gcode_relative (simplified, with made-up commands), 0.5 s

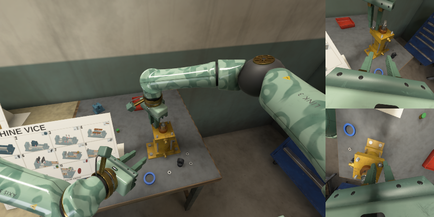R 510 -68 167, 0 0 -100, 87 49 0, 21. L 366 15 174, 62 -62 -49, -70 -71 0, 36. Base. Head -13 44. Camera 127 -18 619, 71 -16 -69, -22 -98 0

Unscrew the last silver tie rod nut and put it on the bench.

T1 G91 G1 X-0.1 Y0.1 Z-2.7 A0.0 B0.0 C0.0 S7.2
